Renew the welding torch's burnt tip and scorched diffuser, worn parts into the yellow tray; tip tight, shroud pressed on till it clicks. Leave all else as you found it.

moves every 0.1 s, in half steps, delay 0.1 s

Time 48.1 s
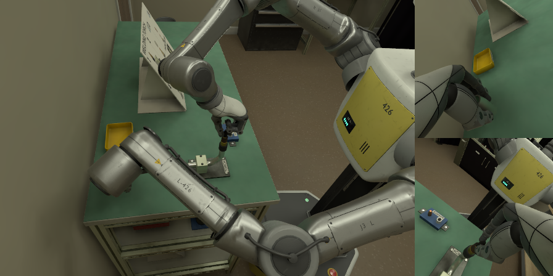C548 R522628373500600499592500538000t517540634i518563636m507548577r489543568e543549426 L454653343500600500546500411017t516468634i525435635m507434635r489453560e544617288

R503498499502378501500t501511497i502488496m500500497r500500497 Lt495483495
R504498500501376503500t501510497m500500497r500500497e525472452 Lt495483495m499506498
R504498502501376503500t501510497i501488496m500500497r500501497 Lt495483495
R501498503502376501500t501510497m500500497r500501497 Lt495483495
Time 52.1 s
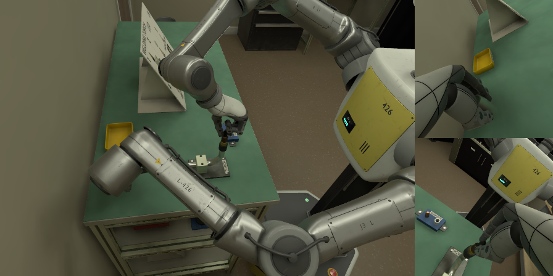C548 R523628373499600501599500516002t516537635i517563637m507547580r489544571e542548430 L454653343500600500546500411017t516468634i527435636m507434635r489453560e544617288

R502500501498474499500t501510497i501495497m500500498r500500499 Lt495484495
R498500499500426500500t502515496i502491496m500500496r500500497e502506444 Lt495484495
R499498497500390500500t502515495i502489496 Lt495483495
R503498497502378501500t501512496i502487496m500500497r500500497 Lt495483495
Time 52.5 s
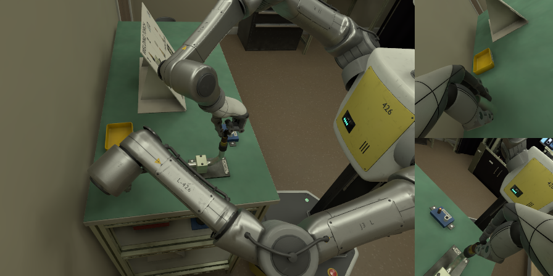C548 R522628373500600500588500548000t517540634i517564636m507547578r489544569e543549426 L454653343500600500546500411017t516468634i527435636m507434635r489453560e544617288

R504498500502376501500t501511497m500500497r500500497e524474454 Lt495484495
R504498502502376501500t501511497m500500497r500500497 Lt495484494
R504498502502376501500t501511497m500500497r500501497 Lt495484494
R504498502501376503500t501512496m500500497r500501497e526458511 Lt495484495
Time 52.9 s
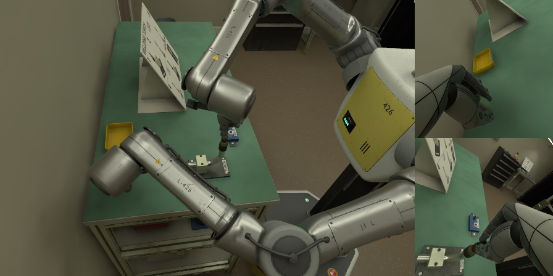C548 R522628372500600500507500600000t517540635i517563636m507547573r489544565e548541418 L454653343500600500546500411017t516468634i527435636m507434635r489453560e544617289

R504498502499376502500 Lt495484495
R504498502500376500500t501512496m500500497r500501497e519460547 Lt495484495i497510496
R503498503502376501500t501512496m500500497 Lt495484495
R503498503499376502500t501512496m500500497r500501498 Lt495484495
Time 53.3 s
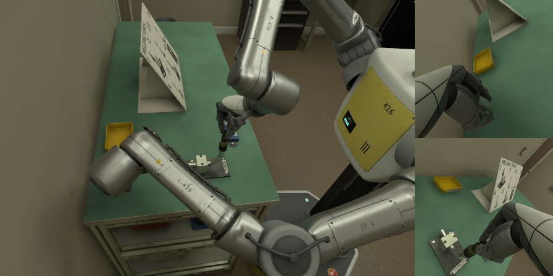C548 R522628372500600500435500576000t517540635i517563636m507548570r489545562e552534423 L454653343500600500546500411017t516468634i526435635m507434635r489453560e544617289

R503498503499376502500t501512496m500501498r500501499e504494608 Lt495484495
R498498504500376500500t501512496 Lt495484495
R498498504500402500500t501506498i501494498 Lt495484495
R498498504497446501500t500501500i500501500m500499501r500499500e498514562 Lt495484495
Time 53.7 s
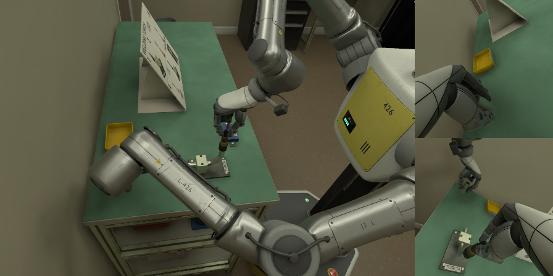C548 R522628373500600501400500492001t516538635i518562636m507549568r489546560e553533449 L454653343500600500546500411017t516468634i526435635m507434635r489453560e544617289

Rt500501500 Lt495484495
Rt500501499i499502500 Lt495484495
Rt500501499 Lt495484495
Ri500502500 Lt495484495
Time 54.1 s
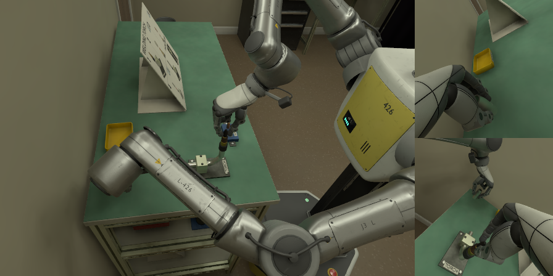C548 R522628373500600500401500485003t516536635i517563635m507548569r489545560e554533451 L454653343500600500546500411017t516468634i526435635m507434635r489453560e544617289

Rt500498499i500505500 Lt495484495
Rt500498499i500504500 Lt495484495
Rt500498500 Lt495484495
R504498502500522500500 Lt495484495
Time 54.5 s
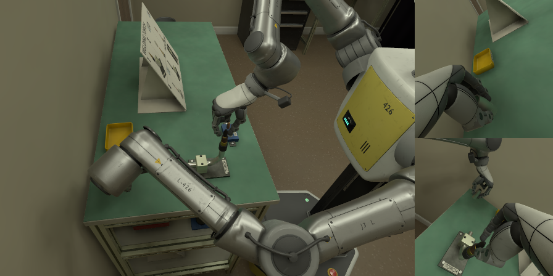C548 R522628373500600500401500485008t516534634i517568635m507548569r489545560e554533451 L454653343500600500546500411017t516468634i526435635m507434635r489453560e544617289

R506498500500564500500m500500502r500499503 Lt495484495
R507498499500596500500m500497504r500499506e497492399 Lt495484495
R506500496502608501500t500501500i499499500m500499507r500500507 Lt495484495
R503498497502610501500r500499506 Lt495484496
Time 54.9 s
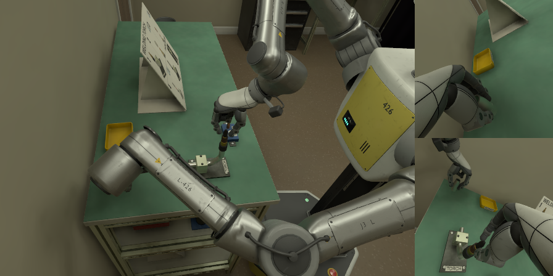C548 R522628373500600499406500533008t516533635i517568636m507545572r489544565e553531441 L454653343500600500546500411017t516468634i526435635m507434635r489453560e544617289

R503500499500610500500r500499505e487522412 Lt495484496
R504500502501608498500m500500502 Lt495483495
R504500502501608498500m500500502 Lt495483495m500506497
R502500501501610498500m500500502 Lt495483495
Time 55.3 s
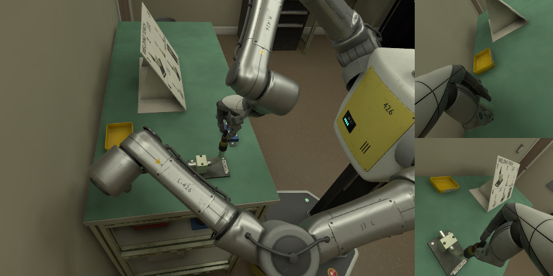C548 R522628373500600499465501594007t516534635i516567636m507546577r489543571e551536421 L454653343500600500546500411017t515468634i525435635m507435635r489453560e544617289

R502500501500610500500m500500502e476546468 Lt495483495
R501500503500608500500m500501502 Lt495483495i499509497
R504500502500608500500 Lt495483495
R503500503501610498500e472544514 Lt495483495
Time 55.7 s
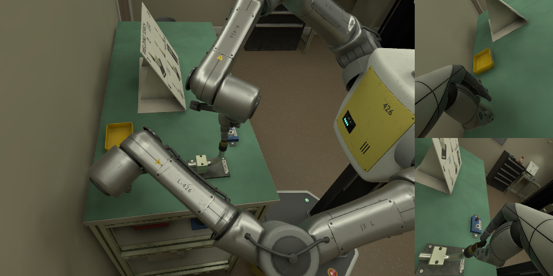C548 R522628372499600500533501594007t516534635i516567636m507546579r489543571e547542417 L454653343500600500546500411017t515468634i526435635m507435635r489453560e544617289

R501500503499610497500 Lt495483495
R501498503498608499500t501504500i501496500 Lt495483495
R505498504498610499500t501506500i501495500e484516558 Lt495483495
R507498505498586499500i501494500 Lt495483495
